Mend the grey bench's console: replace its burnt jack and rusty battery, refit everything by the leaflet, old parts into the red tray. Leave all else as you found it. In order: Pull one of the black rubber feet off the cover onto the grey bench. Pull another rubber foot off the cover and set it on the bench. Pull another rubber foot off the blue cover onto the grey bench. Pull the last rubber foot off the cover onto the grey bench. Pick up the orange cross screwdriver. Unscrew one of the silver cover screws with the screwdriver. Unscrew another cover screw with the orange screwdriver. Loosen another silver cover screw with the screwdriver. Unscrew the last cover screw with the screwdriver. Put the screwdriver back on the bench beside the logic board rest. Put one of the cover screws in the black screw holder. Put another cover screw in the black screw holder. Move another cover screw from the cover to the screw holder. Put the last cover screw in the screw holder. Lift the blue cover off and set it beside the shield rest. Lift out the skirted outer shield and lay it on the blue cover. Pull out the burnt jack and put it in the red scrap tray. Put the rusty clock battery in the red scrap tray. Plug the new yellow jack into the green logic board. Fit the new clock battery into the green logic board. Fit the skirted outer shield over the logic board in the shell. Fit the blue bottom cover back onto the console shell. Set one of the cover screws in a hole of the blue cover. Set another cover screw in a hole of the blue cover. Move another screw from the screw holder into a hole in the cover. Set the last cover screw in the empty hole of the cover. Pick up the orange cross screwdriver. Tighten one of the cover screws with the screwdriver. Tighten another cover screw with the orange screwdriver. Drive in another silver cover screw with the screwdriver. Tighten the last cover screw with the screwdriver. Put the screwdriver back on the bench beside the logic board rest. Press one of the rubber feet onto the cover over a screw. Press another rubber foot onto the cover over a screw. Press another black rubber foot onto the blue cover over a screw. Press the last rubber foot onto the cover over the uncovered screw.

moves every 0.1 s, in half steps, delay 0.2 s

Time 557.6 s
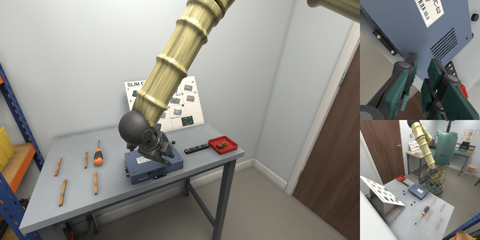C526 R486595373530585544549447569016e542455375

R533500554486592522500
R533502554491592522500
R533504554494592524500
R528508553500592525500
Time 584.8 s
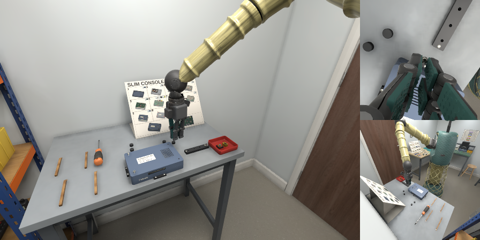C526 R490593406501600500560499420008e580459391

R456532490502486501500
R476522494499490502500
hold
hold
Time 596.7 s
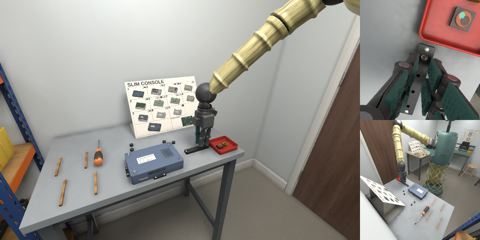C526 R524606415500600500542500409016e606462394

hold
R500504500
R500518500
R500524500
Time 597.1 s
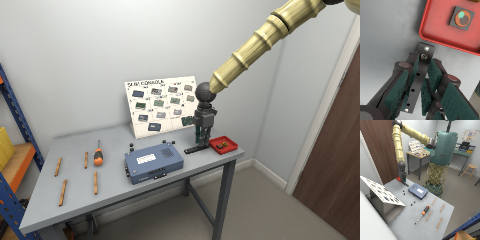C526 R524606415500600500543500409016e606463394

R500518500
R500506500
hold
R499500497500500500491
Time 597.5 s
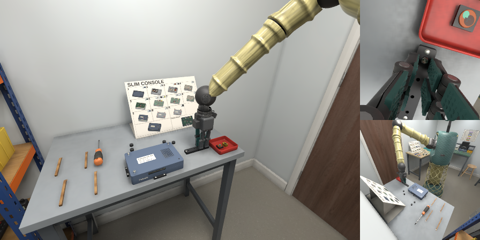C526 R524610415500600500543500410016e604464395

hold
hold
hold
hold
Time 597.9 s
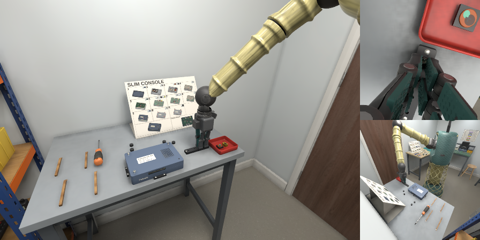C526 R524610415500600500543500410008e604464395

R500500500500500500497
hold
hold
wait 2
R501500498
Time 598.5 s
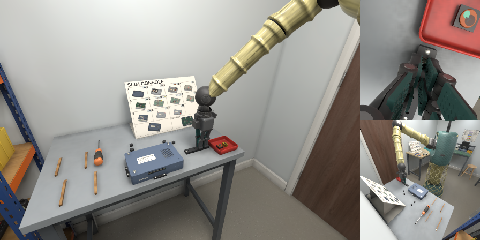C526 R525610415500600500543500410007e604465395

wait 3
R500496500
R500492500
R500484500
R501478498
R501468498
R497458496
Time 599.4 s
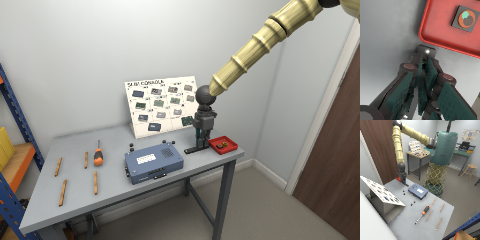C526 R525608415500600500543500410007e606463395

R486444484501490498500
R470438466501478498500
R446450440500474500500
R428472414500472500500
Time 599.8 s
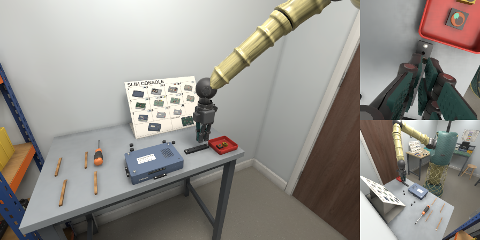C526 R523598413500600500547500412007e608457392

R418492402498472499500
R416502403498474499500
R422510409500476500500
R432516419500476500500
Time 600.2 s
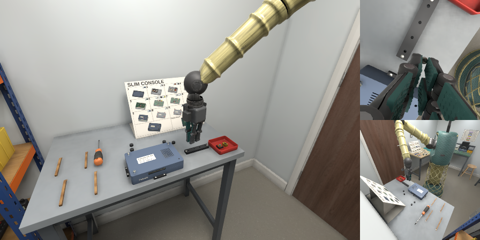C526 R508593395500600500564500423007e592453389

R446526435499474502500
R461532454499474502500
R481522476497484501500
hold
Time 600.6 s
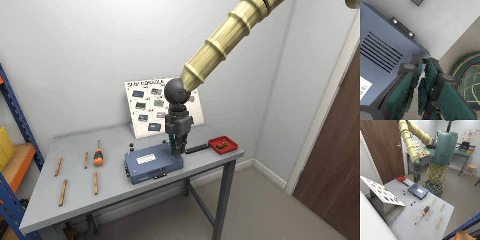C526 R494597379500600501577500437007e575454387

R500500500
hold
hold
R507502508
